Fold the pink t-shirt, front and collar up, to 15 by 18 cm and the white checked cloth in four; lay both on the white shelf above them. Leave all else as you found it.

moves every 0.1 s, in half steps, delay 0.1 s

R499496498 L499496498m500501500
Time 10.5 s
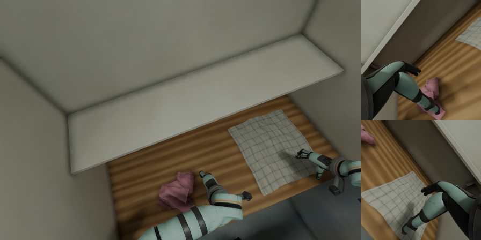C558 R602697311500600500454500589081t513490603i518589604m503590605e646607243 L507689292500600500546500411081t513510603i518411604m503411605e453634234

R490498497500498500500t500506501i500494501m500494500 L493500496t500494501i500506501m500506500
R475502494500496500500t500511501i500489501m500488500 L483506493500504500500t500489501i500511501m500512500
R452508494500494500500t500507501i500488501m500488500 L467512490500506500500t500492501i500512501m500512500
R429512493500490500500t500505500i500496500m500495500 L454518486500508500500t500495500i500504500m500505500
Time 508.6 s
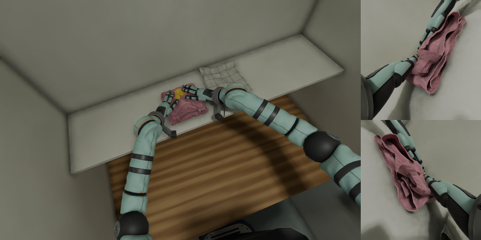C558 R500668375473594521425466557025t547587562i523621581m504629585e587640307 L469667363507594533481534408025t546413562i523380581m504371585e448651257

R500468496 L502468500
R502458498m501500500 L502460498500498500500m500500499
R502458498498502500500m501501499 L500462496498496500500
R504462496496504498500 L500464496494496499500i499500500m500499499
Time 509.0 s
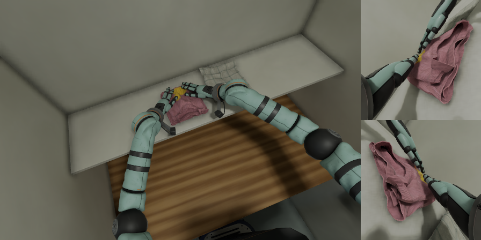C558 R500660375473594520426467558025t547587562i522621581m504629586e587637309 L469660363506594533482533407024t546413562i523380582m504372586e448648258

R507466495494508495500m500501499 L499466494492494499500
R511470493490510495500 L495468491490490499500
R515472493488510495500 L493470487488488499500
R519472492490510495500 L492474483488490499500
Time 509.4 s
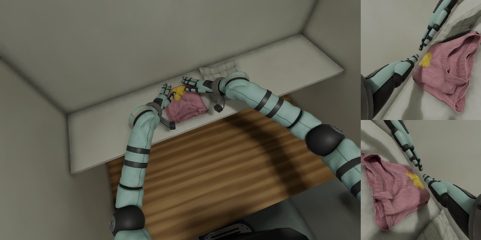C558 R502654374478596516429473565025t547587562i522621581m504629586e587633310 L467654361506596526489526404025t546413562i522380582m504371585e447644261

R523474490490510495500m500499500 L490474483488490499500
R523474488488510495500 L490474481488490499500
R519474488489510493500m500500499 L492474481490490499500
R517474490491510493500m500501499 L494474483490490499500
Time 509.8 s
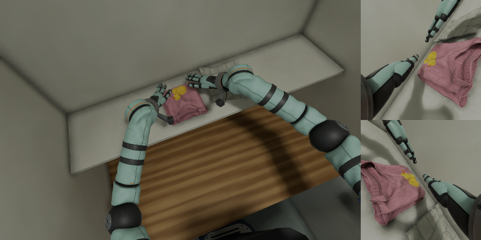C558 R506649372483598510432481571024t547587562i522621581m504628586e589629311 L465650358505598519496519402025t546413562i522380582m504371585e445640262

R515476490488508495500 L494474483488490499500
R513474489488508495500 L495472485486490497500
R511472489486506495500 L497472488486492497500
R509474489486504495500 L499474488486494497500
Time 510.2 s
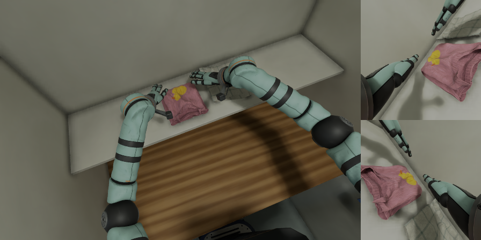C558 R509644370487599502437490577025t547587562i522621581m504629585e588625313 L463644355506599510504509401025t546413562i522380582m504371585e445635264

R509474489486504495500 L499474486486494497500
R509474487486504495500 L501474486486494499500
R507474487486504495500 L501474486486494499500
R507476489488504497500 L501474488488494497500
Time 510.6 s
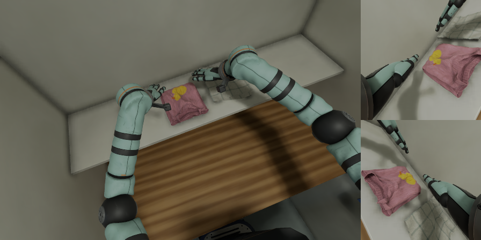C558 R511639368492599492439501579025t547587562i522621581m504629585e586620313 L463639352508600499508499400025t546413562i522380582m504371585e445629266

R507482491492504497500 L501482490492494499500
R505486494494502497500 L503488492494496499500
R502492496
hold
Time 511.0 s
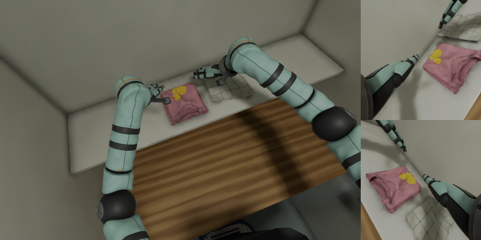C558 R512636367493599486441507580025t547587562i522621581m504629585e585617313 L463636351509599494512492401025t546413562i522380582m504371585e446627268

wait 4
L502496496
hold
hold
hold
Rt510492505i499495505m500497503
Rt519470519i497486514m500488511
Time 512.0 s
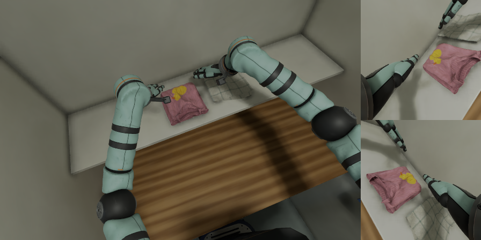C558 R512636367493599486441507580025t549586563i522619583m504628586e585617313 L463636351509599494512492401025t546413562i522380582m504371585e446627268

Rt510445534i496478518m500474517
Rt479427537i497478515m500472515
Rt454430524i498481510m500474509
hold
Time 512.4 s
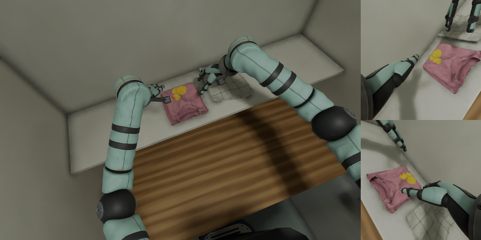C558 R512636367493599486441507580069t541514605i518594602m504597604e585617313 L463636351509599494512492401025t546413562i522380582m504371585e446627268

Rt476475498
hold
Rt493502500i500493502m500496500 L502498496
R499498494t494510501i500487502m500491500 L504500498502502500500
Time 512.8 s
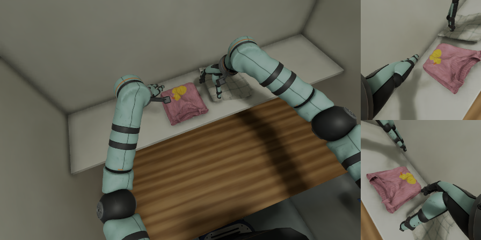C558 R512636367493599486441507580081t517491604i518588604m504589605e585617313 L463636350509599493512492401025t546413562i522380582m504371585e446627267

R493498489502502500500t496516501i500484501m500488500 L504500500504504500500
R487498487t499513500i500488500m499488500 L506502503506508503500
R484498484504502500500t500511500i500490500m499488500 L508506505508510503500
R482500482504502498500t500511500i500488500m500488500 L509508507510510503500
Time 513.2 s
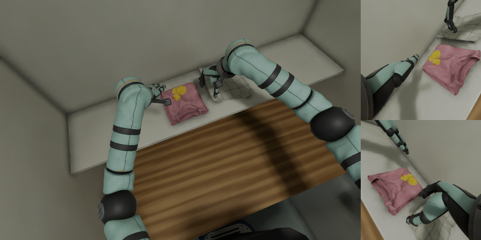C558 R509636365493599488442506581052t513508605i518570606m503575605e584618313 L464638352508600497506497400025t546413562i522380582m504371585e446629267

R484500482504502498500t500514500i500488500m500488500 L509510507510510503500
R484500482504502500500t500511500i500489500m500488500 L510510505510510503500
R484502484504502500500t500504500m500489500 L510508505510510503500
R486502484t500503500m500494500 L509508507510510503500
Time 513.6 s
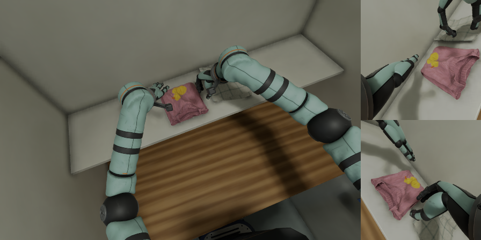C558 R505637362494599491443504582026t513520605i518557606m503560606e582619312 L466640354505600504499504400025t546413562i522380582m504371585e446632266

R486500484502502500500t500502499i500497499m500499499 L509508507510510503500
R486500484504504498500t500510498i500493498m500498499 L510510505510510503500
R486502484504504498500t500502500i500499500m500499500 L508510505510510503500
R487502487504502500500t500506498i500497499m500497499 L508510505510510503500
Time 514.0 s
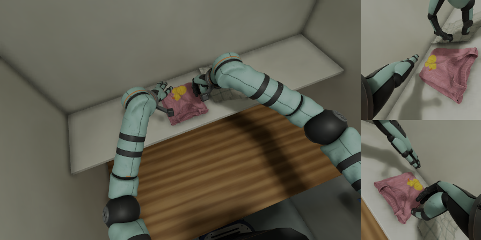C558 R501638359494600494445502583016t513526604i518552605m503557605e580619312 L467643356504599511491511401025t546413562i522380582m504371585e446635265

R487502487504502500500t500497501i500504501m500499501 L508510505510510503500
R489502487504502500500 L507510507510510501500
R489502487504502500500i500503501 L507508507508510501500
R489504487502502498500 L510510505508512499500
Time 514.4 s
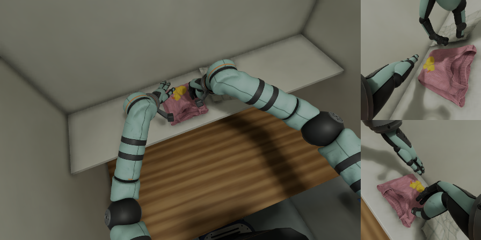C558 R498640357494600497446499584019t513524605i518555605m503556606e578620311 L468646358503598518483518403025t546413562i522380582m504371585e447638264

R489504489502504498500 L508510505508512499500
R489502489 L507510507508512499500
R491502487502502500500 L507510507506512497500
R491504489502502500500 L508510505506512497500
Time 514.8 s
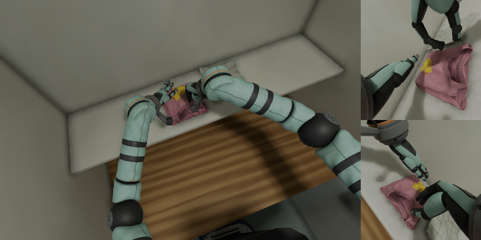C558 R495641355495600498448499586020t513523605i518555606m503556606e576620310 L470649361507597523474524406025t546413562i522380582m504371585e447640263

R491506489502502500500 L506510505508512499500
R493506489502502500500 L506510505508512499500
R493506489502502500500 L508512505506512497500
R495508491502502500500 L508514505506512497500
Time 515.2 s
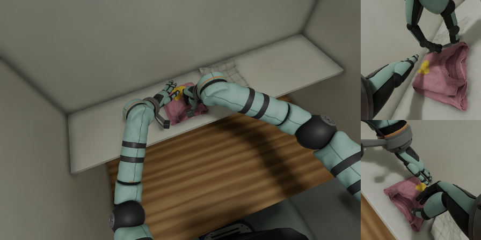C558 R492643353495600500450498586020t513523605i518555606m503556606e575621310 L471652362511596527466529411025t546413562i522380582m504371585e448643262

R495512491502502498500 L508514505506512499500
R497518492504504500500 L506518505506510499500
R499520494 L506520505504510498500
R501516494502502502500 L506514503504508498500
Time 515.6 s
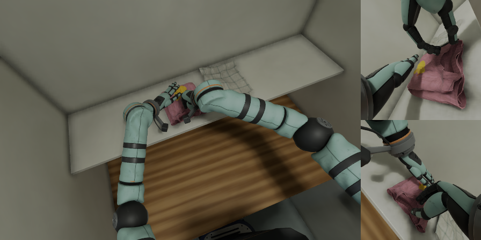C558 R491648352495600502452495587020t513523605i518555606m503556606e574624309 L472657364515594530458534416025t546413562i522380582m504371585e450644262

R502512496502502500500 L506508501
R502506496 L504502498500502500500
L502498498
hold
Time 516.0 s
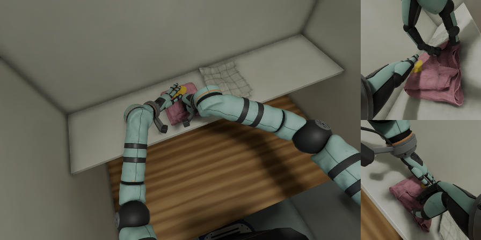C558 R491649351495600503452495588020t513523605i518555606m503556606e574625309 L472658365516594530457534417025t546413562i522380582m504371585e451645263

hold
R504498498 L502500498
R504500498 L502504498
R502504498 L502510498
R502508498 L502514498
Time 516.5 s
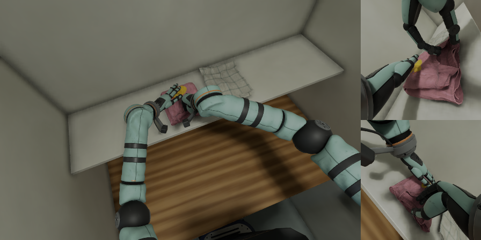C558 R491650352495600503452495588020t513523605i518555606m503556606e574626309 L472660365516594530457534417025t546413562i522380582m504371585e451645263

R502508498 L502516498
R502506498500500502500 L502516498
R504506498 L502516498
R504506498 L502514498
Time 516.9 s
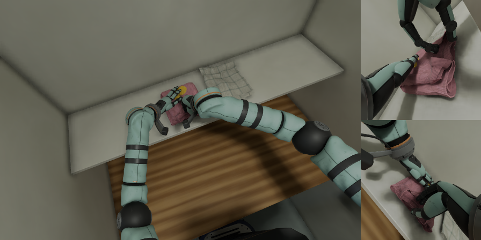C558 R491652352494600503452495588020t513523605i518555606m503556606e575627308 L472664365516594530457534417025t546413562i522380582m504371585e452647262

R504504498 L502510498
R502502498 L502506498
hold
hold
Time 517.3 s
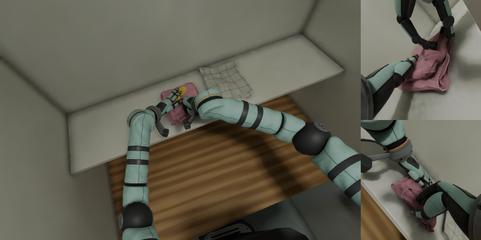C558 R491654352494600503452495588020t513523605i518555606m503556606e575628308 L472667365516594530457534417025t546413562i522380582m504371585e452648262

hold
Rt500506500i500494500m500494500
R504498496
R505498494t500506500i500494500m500493500
R505496494t500505500i500494500m500493500
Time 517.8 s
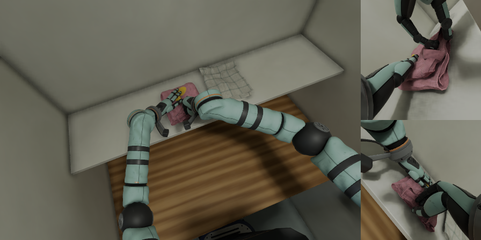C558 R491654352494600503452495588009t513529605i518550606m503550606e575628308 L472667365516594530457534417025t546413562i522380582m504371585e452648262

R503496494t500505500i500494500m500493500
R503496494t500505499i500493499m500493499
R503496494t500506500i500493499m500493499
Ri500494498m500494499
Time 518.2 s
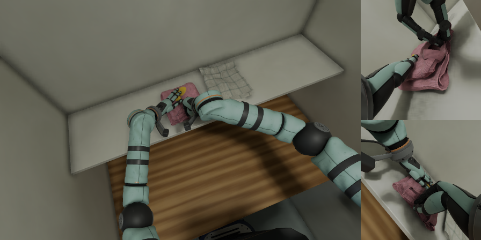C558 R491654351494600503452495588000t513534605i518543606m503540606e575628308 L472667365516594530457534417025t546413562i522380582m504371585e452648262

R504498496t500505500
Rt500506499i499499500m500499500
Rt501514495i498493498m501496498
R502496498t503523489i498485493m501492495
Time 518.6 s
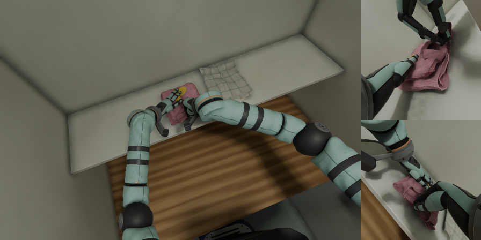C558 R491654351494600503452495588000t513536605i518543606m503539606e575628308 L472667365516594530457534417025t546413562i522380582m504371585e452648262

Rt504529485i498480490m501490494
Rt504527486
hold
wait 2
R502494498502500500500
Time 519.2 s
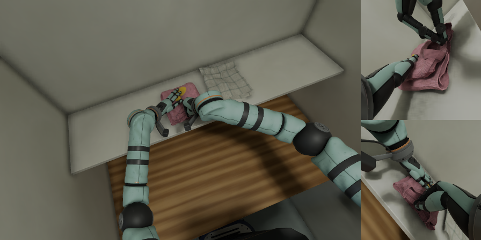C558 R491654351494600503452495588000t512539604i518542605m504538605e575628308 L472667365516594530457534417025t546413562i522380582m504371585e452648262

Re502492502
R502492498504500502500
R504488498506500503500
R502488498508500503500
